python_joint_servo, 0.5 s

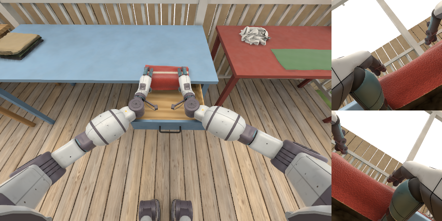R joints 56 37 -63 98 -54 -49 101, 810 -98 792, 80 7 -59, 59 5 81, 119, tips 21 -14 152, 30 129 154, 6 130 154. L joints 49 35 -52 99 -55 -40 95, 808 105 792, 80 -9 -60, -59 7 -80, 119, tips 22 14 152, 30 -130 154, 5 -130 154. Torso joints 451. Base. Head 0 58. Camera 199 0 1392, 53 0 -85, 0 -100 0
right.servo_j([0.986, 0.643, -1.104, 1.717, -0.940, -0.858, 1.757])
right.gripper.move(0.119)
right.move_thumb(0.021, -0.014, 0.152)
right.move_index(0.030, 0.129, 0.154)
right.move_middle(0.006, 0.130, 0.154)
left.servo_j([0.853, 0.603, -0.907, 1.726, -0.968, -0.706, 1.666])
left.gripper.move(0.119)
left.move_thumb(0.022, 0.014, 0.152)
left.move_index(0.030, -0.130, 0.154)
left.move_middle(0.005, -0.130, 0.154)
torso.move(0.451)
base.move(0.000, 0.000, 0.000)
head.move(0.001, 1.012)

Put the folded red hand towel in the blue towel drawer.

right.servo_j([0.974, 0.653, -1.099, 1.744, -0.957, -0.870, 1.756])
right.gripper.move(0.092)
right.move_thumb(0.021, 0.003, 0.153)
right.move_index(0.030, 0.112, 0.154)
right.move_middle(0.006, 0.113, 0.154)
left.servo_j([0.832, 0.610, -0.895, 1.748, -1.007, -0.710, 1.691])
left.gripper.move(0.087)
left.move_thumb(0.022, -0.007, 0.154)
left.move_index(0.030, -0.111, 0.155)
left.move_middle(0.005, -0.113, 0.154)
head.move(0.002, 1.012)
